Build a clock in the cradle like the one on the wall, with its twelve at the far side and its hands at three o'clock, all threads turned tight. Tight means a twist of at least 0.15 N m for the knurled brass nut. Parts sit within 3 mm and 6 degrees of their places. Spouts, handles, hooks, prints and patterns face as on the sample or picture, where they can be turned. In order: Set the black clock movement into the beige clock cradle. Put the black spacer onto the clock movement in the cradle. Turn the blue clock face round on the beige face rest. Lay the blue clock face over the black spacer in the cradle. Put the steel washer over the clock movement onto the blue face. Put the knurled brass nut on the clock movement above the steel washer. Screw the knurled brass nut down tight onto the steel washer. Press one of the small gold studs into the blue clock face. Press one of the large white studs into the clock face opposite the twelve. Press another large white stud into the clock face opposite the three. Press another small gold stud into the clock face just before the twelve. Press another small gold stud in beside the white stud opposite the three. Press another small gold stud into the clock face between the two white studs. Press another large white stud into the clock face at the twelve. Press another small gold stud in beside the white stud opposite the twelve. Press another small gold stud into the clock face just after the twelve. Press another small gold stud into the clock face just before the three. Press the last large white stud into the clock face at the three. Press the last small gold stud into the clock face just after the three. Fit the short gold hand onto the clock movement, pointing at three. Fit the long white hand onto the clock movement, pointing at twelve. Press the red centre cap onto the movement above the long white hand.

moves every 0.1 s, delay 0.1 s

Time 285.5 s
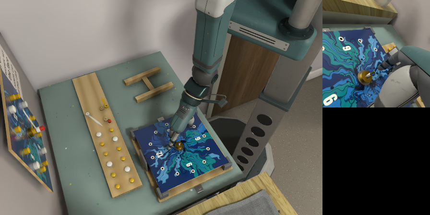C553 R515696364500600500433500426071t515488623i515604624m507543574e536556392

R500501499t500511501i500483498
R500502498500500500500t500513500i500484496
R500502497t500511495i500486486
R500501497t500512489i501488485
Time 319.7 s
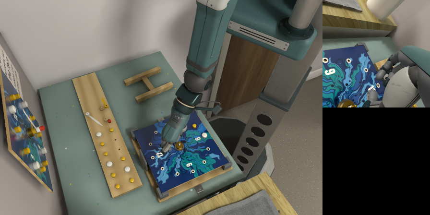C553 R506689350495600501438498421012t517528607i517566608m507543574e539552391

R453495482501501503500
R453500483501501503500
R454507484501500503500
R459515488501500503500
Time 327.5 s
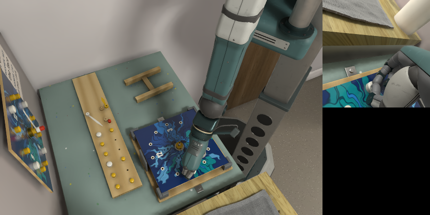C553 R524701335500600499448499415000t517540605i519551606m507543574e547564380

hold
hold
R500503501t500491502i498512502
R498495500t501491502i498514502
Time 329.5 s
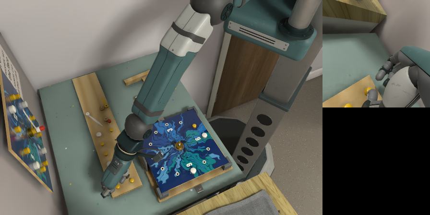C553 R465706324493600501434496425012t518528606i517566608m506543574e529591390

hold
hold
R500504501
R500508501t500503500i500497500
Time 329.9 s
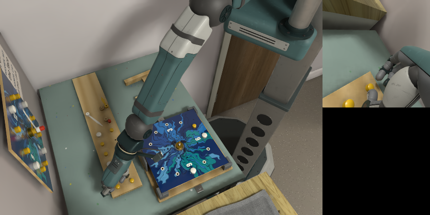C553 R464707324492600501434495425012t518528606i517566608m506543574e529592391

R500509501t499500500i500498499
R500507500t500502500i500498500
R500504500t500500499i500498500
Rt500502500i500499500
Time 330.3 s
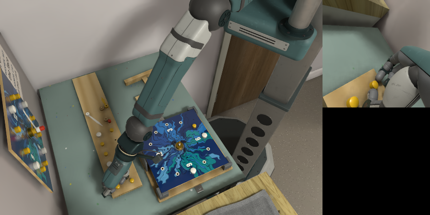C553 R464710325492600501434495425009t517529606i518564607m506543574e529595391

Ri500498499
Rt501503499i501496498m500500497
R500502500t501505499i501495498
Ri501495499m500500497
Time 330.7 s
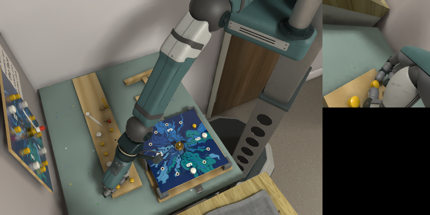C553 R464710325492600501434495425005t518532605i518560606m507543572e529595391

Rt500504499m500500497
Ri500497499m500500497
Rt500504499i500496499m500500497
Rm500500497
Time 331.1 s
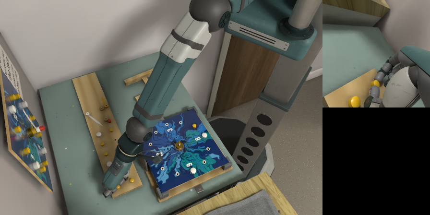C553 R464710325492600501434495425002t518534605i518559606m507543569e529596391

Rt501504499i501495499m500500497
Rm500500497
Rm500500497
R501500501t500503499i500496498m500501498
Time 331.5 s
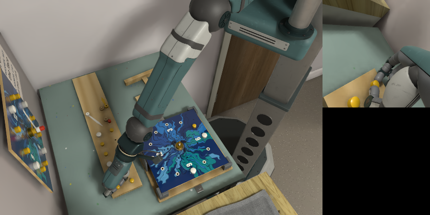C553 R464710325492600500434495425002t518534605i519558607m507543565e529596391

R501498501i500497499
R500494500t500502500m500501500
R500487500t500501500i500499500m500500502
R503480501m500500503
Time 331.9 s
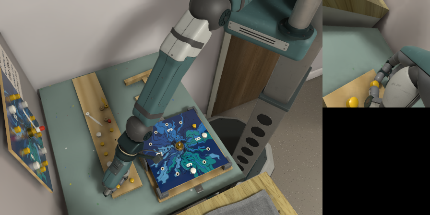C553 R464709325492600501434495425002t518534606i518558607m507544564e529594391

R507475503500499500500m500499504
R517470506501498500500
R531468511501498500500
R542473514500497500500
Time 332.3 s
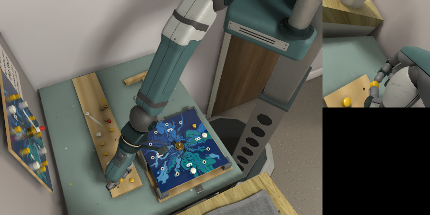C553 R470697327492600501435495424002t518534606i518559608m507543568e529581390

R550483517500496500500
R551496517501496499500
R547509516501496499500
R538517512500496499500
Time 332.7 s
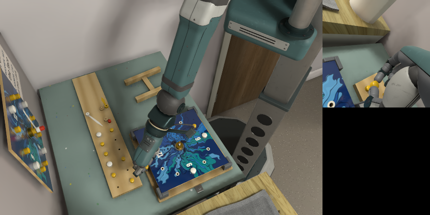C553 R490692334492600500440495420002t518534606i518559608m507543568e535563390

R526520508
R515517505
R507509502500499500500
hold
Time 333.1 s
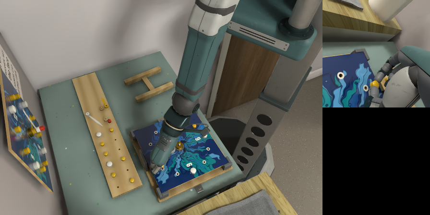C553 R500699338492600500442495419002t518534606i518559608m507543568e537565387

hold
hold
R500503500
R500507499
R500508499
